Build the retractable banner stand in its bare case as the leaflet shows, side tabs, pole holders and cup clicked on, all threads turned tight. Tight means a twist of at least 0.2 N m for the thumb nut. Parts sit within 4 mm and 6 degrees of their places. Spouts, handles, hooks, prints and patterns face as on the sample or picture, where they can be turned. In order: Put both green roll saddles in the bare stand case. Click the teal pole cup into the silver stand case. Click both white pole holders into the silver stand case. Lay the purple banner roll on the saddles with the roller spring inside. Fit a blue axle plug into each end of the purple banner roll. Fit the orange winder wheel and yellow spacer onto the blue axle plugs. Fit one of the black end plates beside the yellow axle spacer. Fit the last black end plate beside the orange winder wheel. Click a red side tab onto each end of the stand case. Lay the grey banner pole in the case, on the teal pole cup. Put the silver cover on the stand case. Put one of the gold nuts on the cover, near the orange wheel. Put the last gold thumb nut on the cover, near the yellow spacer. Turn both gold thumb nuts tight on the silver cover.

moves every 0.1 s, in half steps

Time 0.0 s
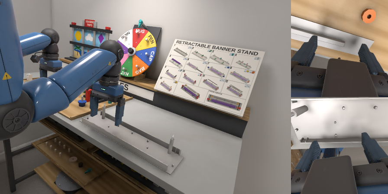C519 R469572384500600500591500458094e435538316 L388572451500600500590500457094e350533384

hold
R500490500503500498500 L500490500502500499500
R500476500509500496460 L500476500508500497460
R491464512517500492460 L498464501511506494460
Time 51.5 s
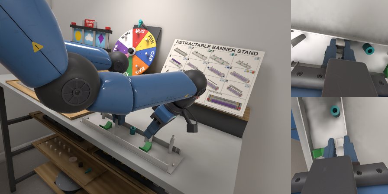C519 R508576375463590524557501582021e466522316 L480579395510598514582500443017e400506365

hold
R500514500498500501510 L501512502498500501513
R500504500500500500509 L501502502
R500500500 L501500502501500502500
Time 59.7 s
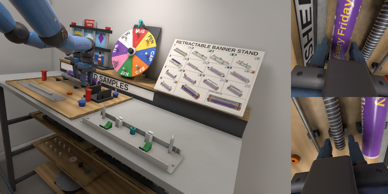C519 R417578496500600500555500583035e408507417 L395576530506599509445510417049e346515459

R500502500
L500500500
R500500500500500500477 L500500500500500500477
hold
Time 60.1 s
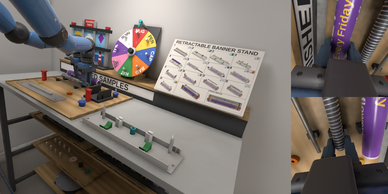C519 R417578496500600500555500583024e408507417 L395576530506599508445510417038e346515459

hold
hold
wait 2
R502480499 L500478500
R502458499 L500456500
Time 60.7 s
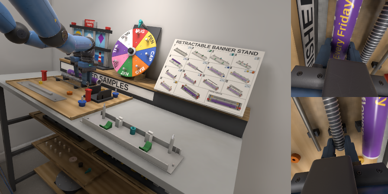C519 R417575496501600500555499583024e408508417 L395573530506599509445510417037e346515459

R502438496 L500436497
R509428488 L504426492
R534444465 L516440478
R561472441498498501500 L528464464497498500500
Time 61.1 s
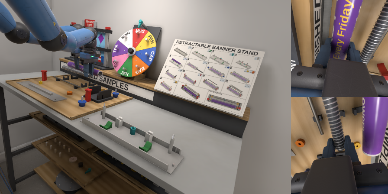C519 R422563491501600500555499584024e410511413 L398560527506599508445510417037e347515458

R574490429498496501500 L536484455497496500500
R579496425 L540494453
R579500425499498498500 L538498451497498500500
R577502429500498497500 L538496451
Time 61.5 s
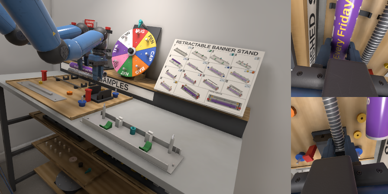C519 R437562476501600500553500585024e416520401 L405559517506600507447509416037e350516454

R577500429 L537496450497500500500
R577500429502500499500 L537498447497500500500
R580500430502500499500 L539498446497498500500
R580500430502500499500 L540498447
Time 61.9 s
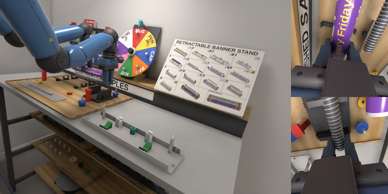C519 R457562458502600501552498585024e421526390 L414559504505600505448507415037e354517449

R580500430503500500500 L539498448497500500500
R578500431 L537498450497500500500
R578498431502500499500 L534498452497498500500
R577498432 L532496453
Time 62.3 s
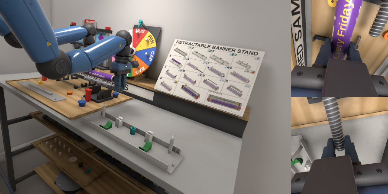C519 R474562443503600503552496585024e426528382 L423559493505600504449506414037e357518444

R575498431500498500500 L531496454497500500500
R577498429 L531496454496500498500
R580498430 L530496457496498498500
R578498431 L529496458
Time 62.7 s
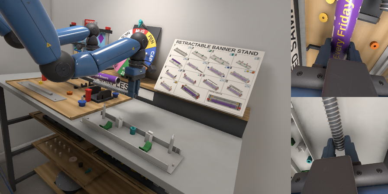C519 R492562427502600503551496586024e432529376 L429558483506600502449504414037e360517441

R578498431497498500500 L527496460
R577498429 L528496457
R578498431498500501500 L529498456497498500500
R578498431498502501500 L530498453
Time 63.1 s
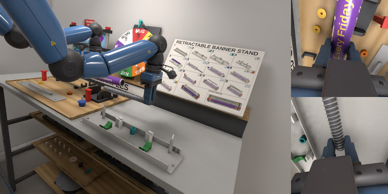C519 R509562411502600501550498586024e440526372 L436558474505600501450503413037e363517437

R579498433498502501500 L533500448498502501500
R579498433498502501500 L535502444500504503500
R581498434498504501500 L540502440500504503500
R582498436500506500500 L543502435500506503500
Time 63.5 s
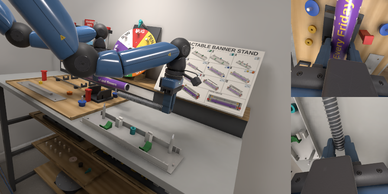C519 R527562396501600499552500585024e451520369 L444559461503600500448502415037e368515432

R577498439500508500500 L541504432498508504500
R570498447501508502500 L539504436498508504500
R554498459501506502500 L531504449498506501500
R535496474500504500500 L521502464500504500500
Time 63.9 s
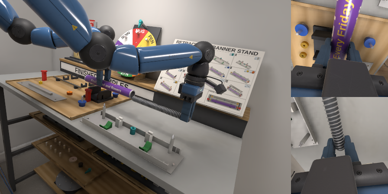C519 R541563385500600500557500582024e463512365 L452560448500600500443500418037e374511427

R516496488500502500500 L508500481
hold
hold
hold
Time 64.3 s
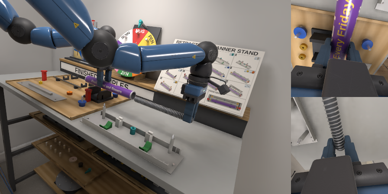C519 R542562384500600500557500582024e465510365 L452560446500600500443500418037e375510426

L500498500
hold
B499499500
B497495500
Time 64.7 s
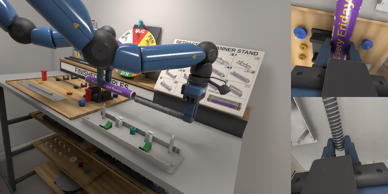C519 R542562384500600500557500582024e465510365 L453560446500600500443500418037e375510426

B494490500
B490485500
B486481500
B484476500
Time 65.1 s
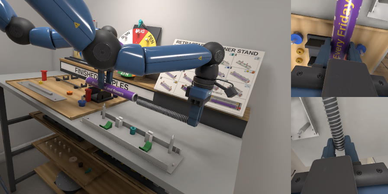C519 R545562376500600499557500582024e467510358 L456560439501600500443500418037e378510419

B482472500
B479469501
B477467501
B477465500
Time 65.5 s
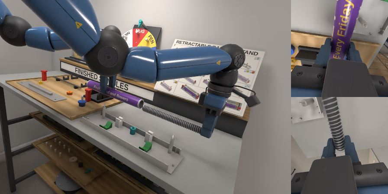C519 R552562361500600500557500582024e474510343 L462560423500600500443500418037e384510404

B476464500
B475463501
B475463501
B476464500
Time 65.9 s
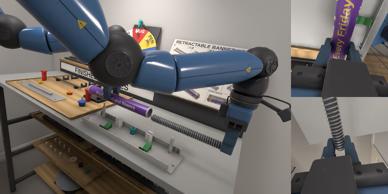C519 R560562342500600500557500582024e481510325 L470560404500600500443500418037e392510386

B477466500
R498498501501500502500 B479468500
B481470500
B483474500
